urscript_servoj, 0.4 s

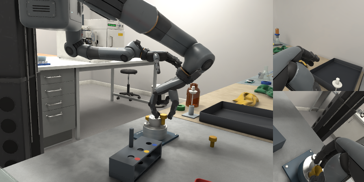R joints 51 51 -69 85 103 -90 -122, 468 -218 95, 1 0 -100, -94 33 -1, 27, tips 17 25 123, 25 69 125, 6 69 124, -13 40 66. L joints -12 34 -24 117 -1 -21 75, 542 152 215, 43 -64 -64, -90 -29 -32, 96, tips 17 13 122, 29 -106 123, 6 -107 125, -18 -107 121. Torso joints 772. Base. Camera 341 -972 337, 4 98 -21, 100 -3 4
servoj([0.8874, 0.8864, -1.2074, 1.4817, 1.8008, -1.5713, -2.1259]) # right
rq_move(183) # right
set_thumb([0.017, 0.025, 0.123]) # right
set_index([0.025, 0.069, 0.125]) # right
set_middle([0.006, 0.069, 0.124]) # right
set_ring([-0.013, 0.040, 0.066]) # right
servoj([-0.2013, 0.5884, -0.4265, 2.0454, -0.0258, -0.3735, 1.3151]) # left
rq_move(0) # left
set_thumb([0.017, 0.013, 0.122]) # left
set_index([0.029, -0.106, 0.123]) # left
set_middle([0.006, -0.107, 0.125]) # left
set_ring([-0.018, -0.107, 0.121]) # left
set_torso([0.772])
set_base([0.000, 0.000, 0.0000])

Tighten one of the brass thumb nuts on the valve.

servoj([1.0121, 0.7908, -1.4288, 1.5797, 1.5071, -1.7634, -2.6862]) # right
set_index([0.026, 0.069, 0.124]) # right
servoj([-0.2017, 0.5892, -0.4267, 2.0478, -0.0257, -0.3742, 1.3153]) # left
set_base([0.000, 0.000, 0.0002])
